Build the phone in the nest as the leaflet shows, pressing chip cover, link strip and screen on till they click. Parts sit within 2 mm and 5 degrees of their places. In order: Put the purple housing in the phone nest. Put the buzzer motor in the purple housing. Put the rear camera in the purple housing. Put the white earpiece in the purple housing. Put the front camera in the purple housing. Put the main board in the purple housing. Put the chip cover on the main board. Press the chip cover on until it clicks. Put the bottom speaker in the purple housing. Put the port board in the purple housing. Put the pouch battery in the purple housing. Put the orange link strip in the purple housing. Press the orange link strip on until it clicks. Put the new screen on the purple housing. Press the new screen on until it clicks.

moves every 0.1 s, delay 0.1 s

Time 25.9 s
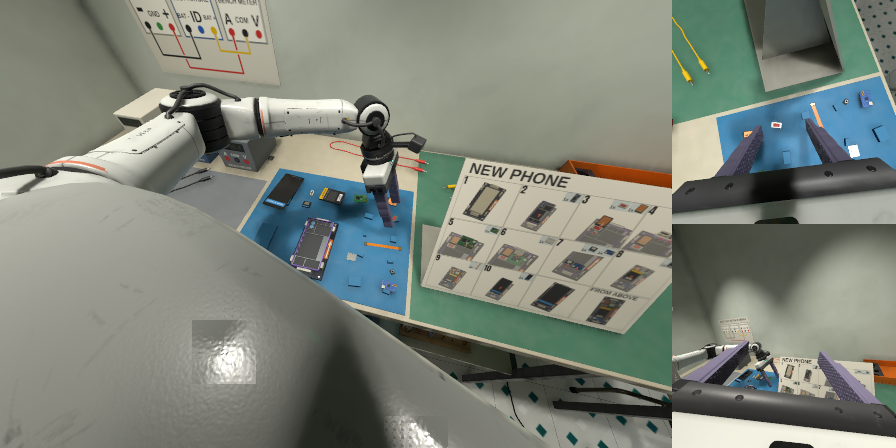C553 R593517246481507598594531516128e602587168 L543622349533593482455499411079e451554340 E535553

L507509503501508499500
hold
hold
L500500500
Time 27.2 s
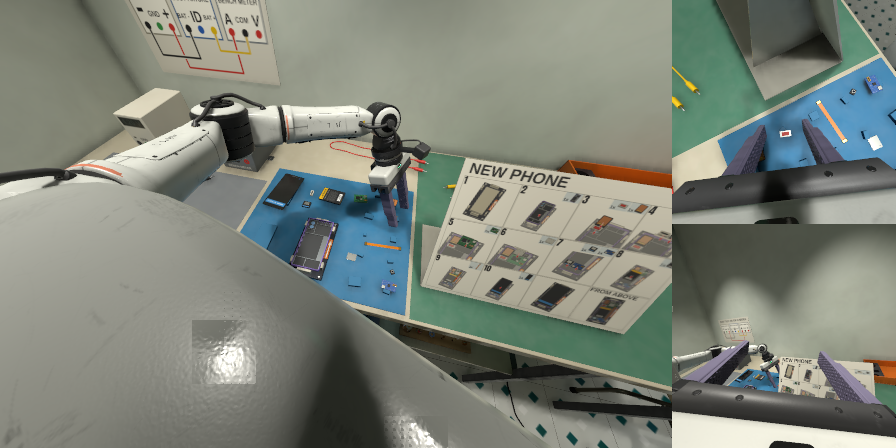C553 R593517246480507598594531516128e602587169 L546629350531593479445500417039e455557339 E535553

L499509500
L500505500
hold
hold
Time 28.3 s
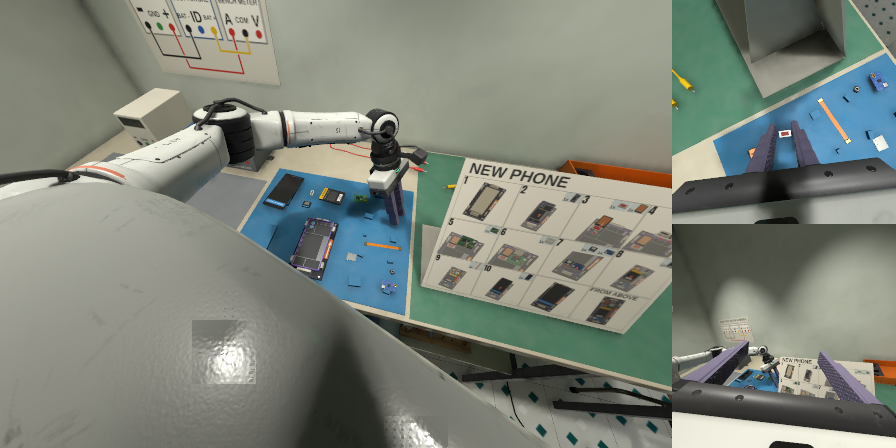C553 R593517246480507598594531516128e602587169 L546631350531593479445500417025e455558339 E535553

L500500500500500500497
hold
L500500500500500500497
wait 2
L500495500
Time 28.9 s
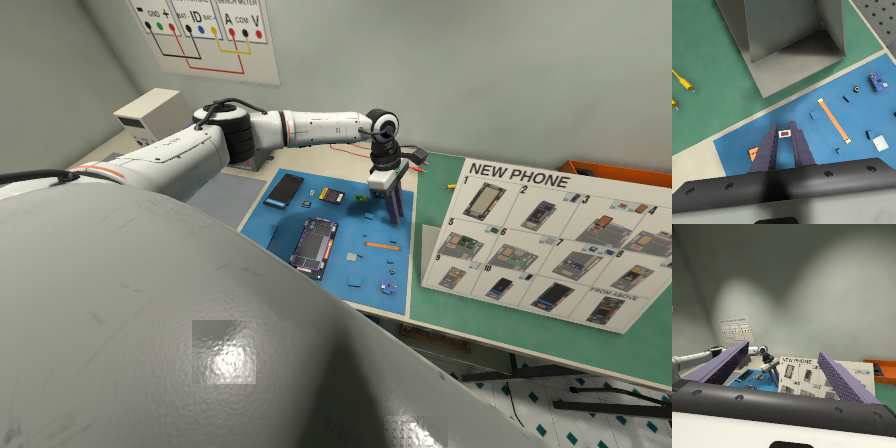C553 R593517246480507598594531516128e602587169 L546631350531593479445500417022e455558339 E535553

L500485500
L494479499500494500500
L482479498500483500500
L471484496500473500500
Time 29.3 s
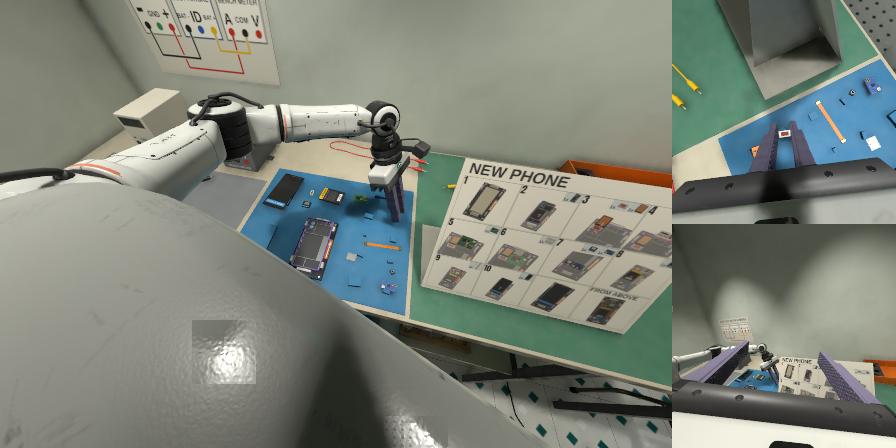C553 R593517246480507598594531516128e602587169 L544624350532593482451500413022e448554340 E535553

L464493495500467500500
L461499494499464500500e450491493
L460501494499463500500
L460500494499462500500
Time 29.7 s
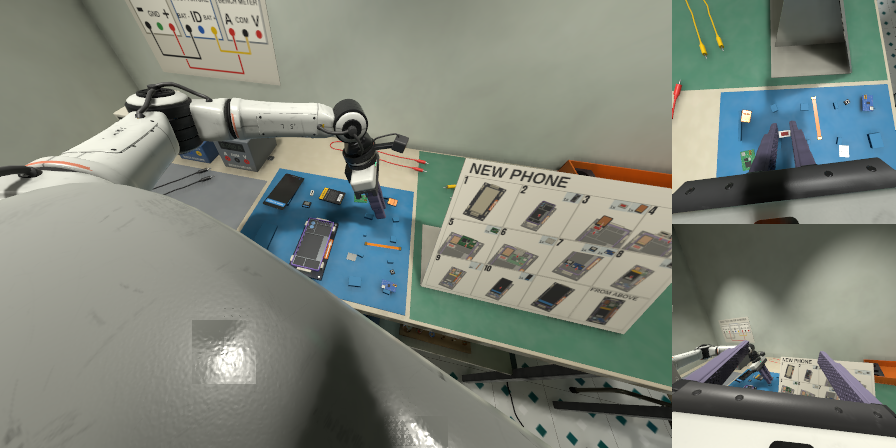C553 R593517246480507598594531517128e602587169 L526621348537593503507501400022e426550337 E535553

L459500494499462500500
L459500495499463500500
L458500495499463500500
L457500494499463500500
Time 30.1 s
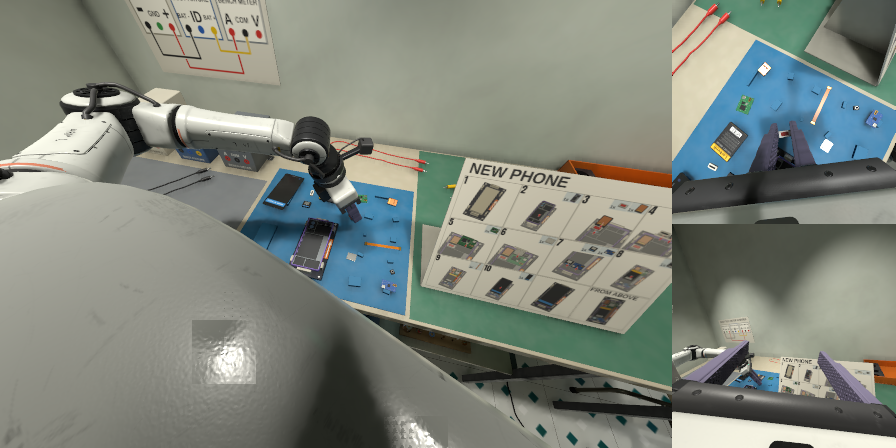C553 R593517246480507598594531517128e602587169 L507621345531592522559500419022e412549331 E535553

L457501493500463501500
L459501493500464501500
L461501494499466500500
L469505495499474500500
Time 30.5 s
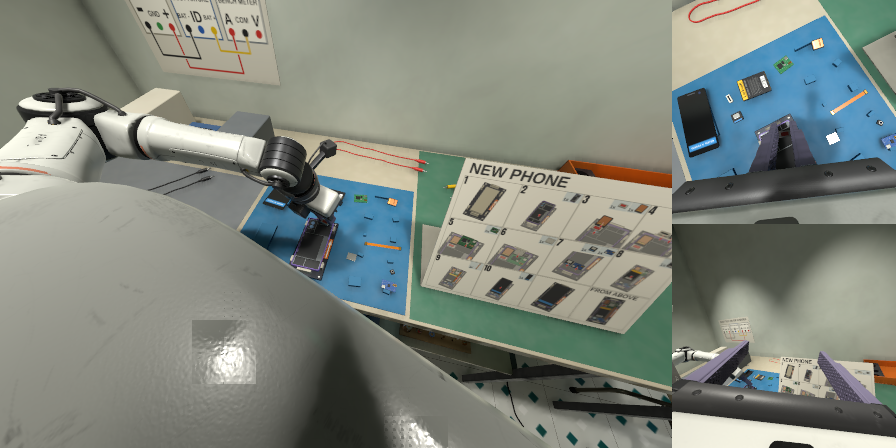C553 R593517246480507598594531516128e602587169 L491621342517592534590499456022e405549327 E535553

L482510497500484501500
L492511499500493501500e501501501
Le501499501
L499501500
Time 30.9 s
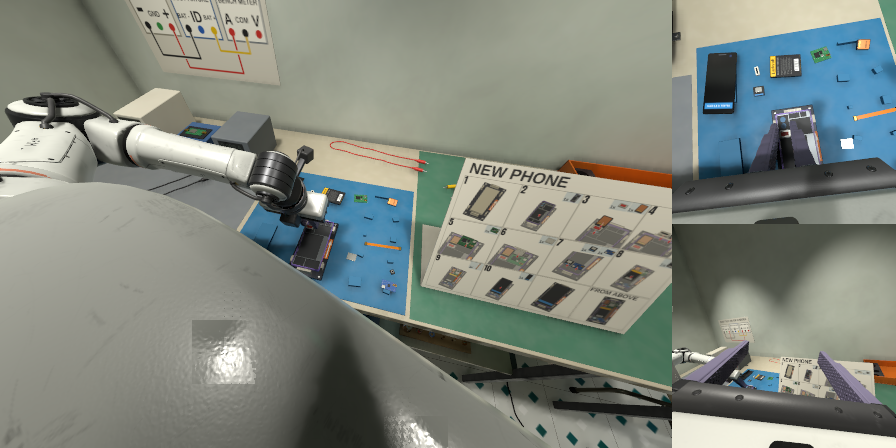C553 R593517246480507598594531516128e602587168 L484625342510593537597500475022e404549326 E535553

L500500499
hold
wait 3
L500502500
L500504500
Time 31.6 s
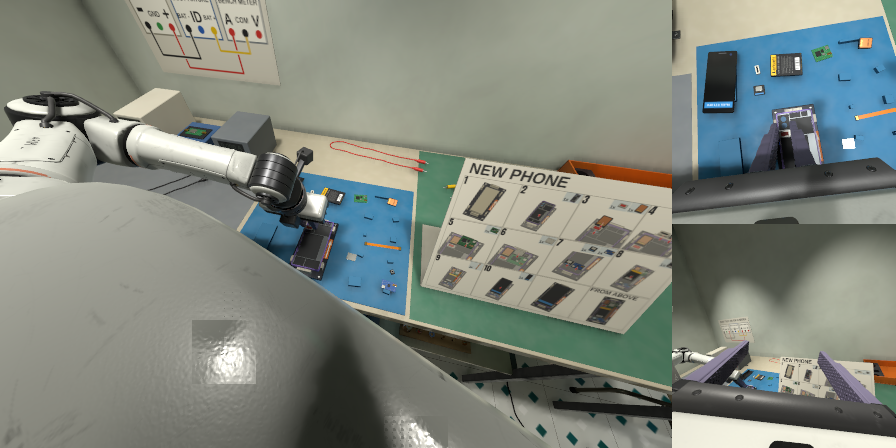C553 R593517246480507598594531516128e602587169 L484625341510593536597500475022e404549326 E535553

L501504500
L501503500
hold
L500501500
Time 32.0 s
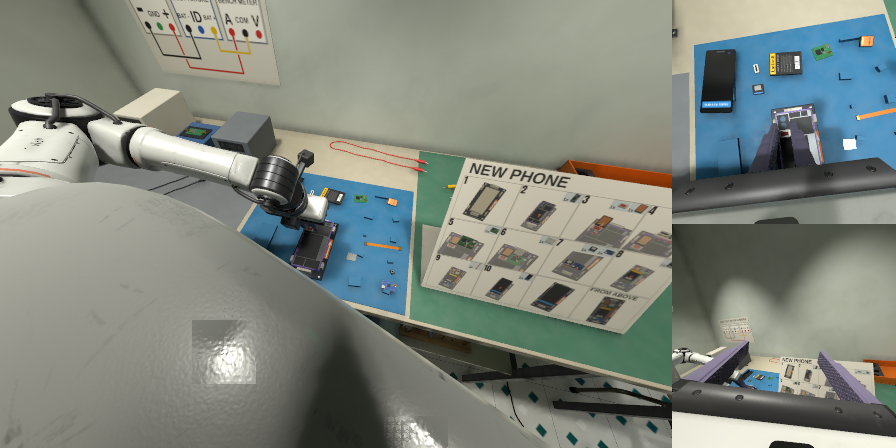C553 R593517246480507598594531516128e602587168 L484626341510593536597500475022e405550326 E535553

hold
hold
hold
L500500500500499500506
hold
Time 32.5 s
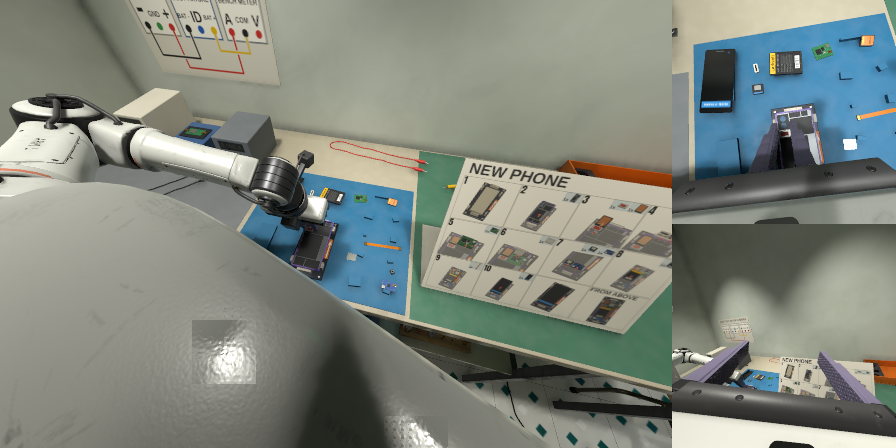C553 R593517246480507598594531516128e602587169 L484626341510593536597500476022e405550326 E535553

L500500500500500500500
hold
hold
hold
L501495500500501500500
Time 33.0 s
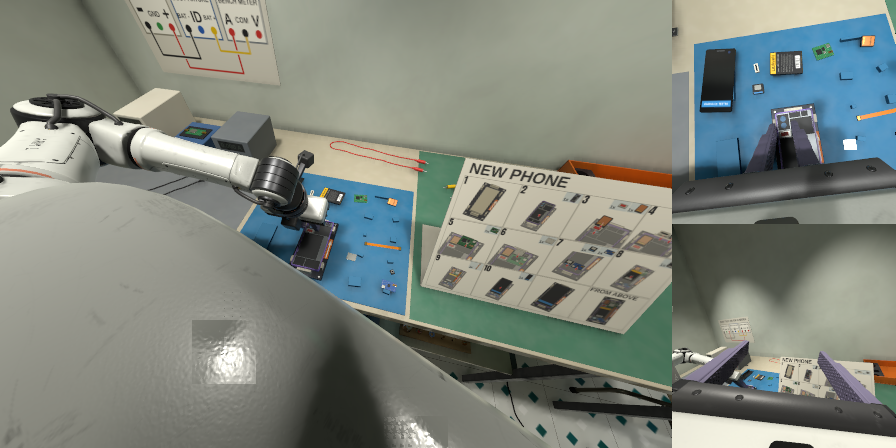C553 R593517246480507598594531516128e602587169 L484626341510593536597500476028e405550326 E535553

L502485500499502500500
L507483502498510501500
L515490504496522502500
L521497507494530503500
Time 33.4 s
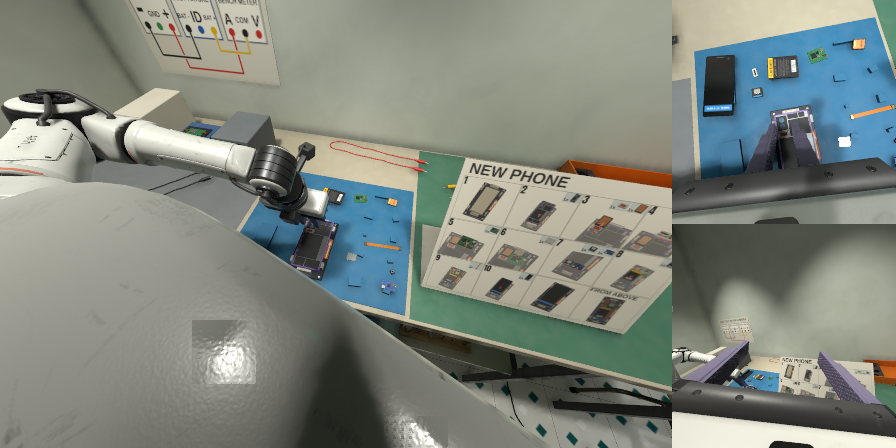C553 R593517246480507598594531516128e602587169 L487621342513594533593500464028e404548326 E535553

L524501507493534504500
L524501507494535504500
L523501507494536505500e521499513
L523500507495536506500e526499515
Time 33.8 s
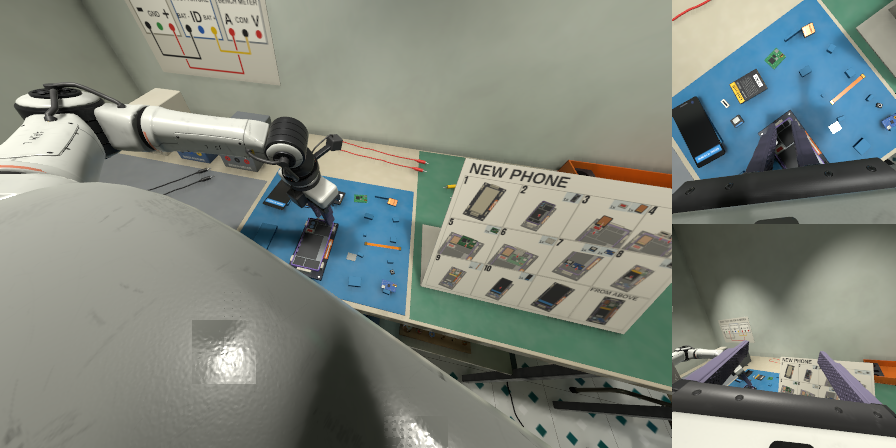C553 R593517246481507598594531516128e602587169 L497621345519597515564499423028e411548331 E535553

L522500508497536507500e533501516
L521501508498536507500
L520501508498536508500
L520500509500536508500
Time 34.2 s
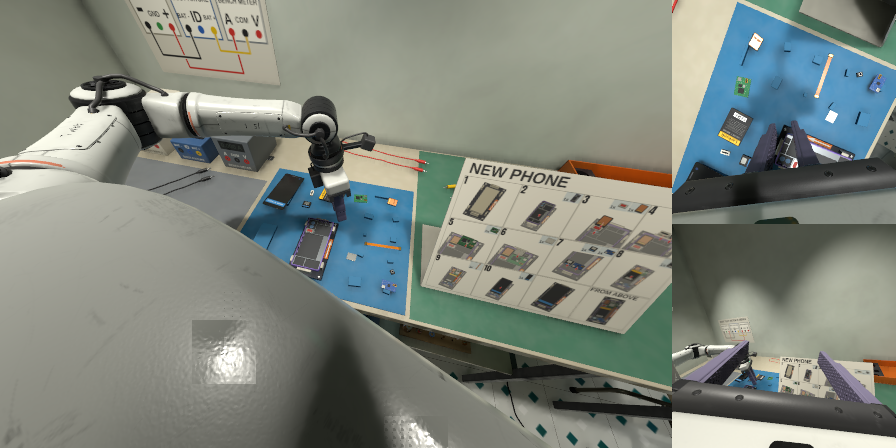C553 R593517246481507598594531516128e602586168 L506622348512599501515499401028e426548337 E535553

L521500510501537508500
L521500511502536507500
L520501511503536507500
L520501512504536507500
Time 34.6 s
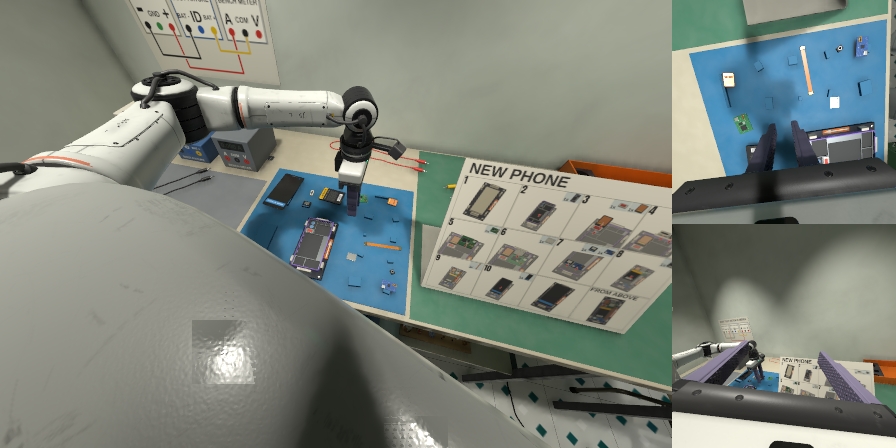C553 R593517246481507598594531516128e602586168 L515622353500600498461498408028e444548341 E535553

L521500512505536507500
L522500513506536506500
L523500513507536505500
L523500514507536503500
